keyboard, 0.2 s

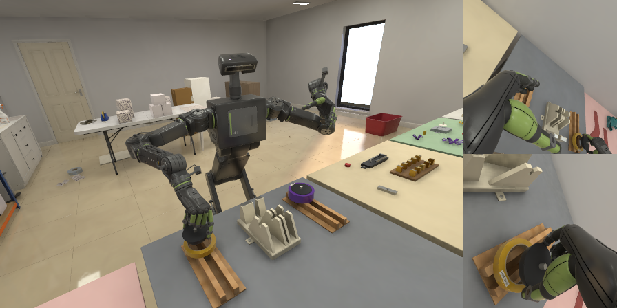R -143 488 544, -16 95 -28, 86 0 -52, 53, tips 15 -1 125, 15 89 126, 6 45 63, -10 43 56, -22 42 51. L 333 231 888, -70 29 -65, -71 -39 59, 96, tips 15 12 123, 21 -106 124, 4 -106 125, -13 -107 122, -28 -104 102. Base. Camera 580, -3 39 92, 100 7 0

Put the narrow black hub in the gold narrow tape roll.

R> x15
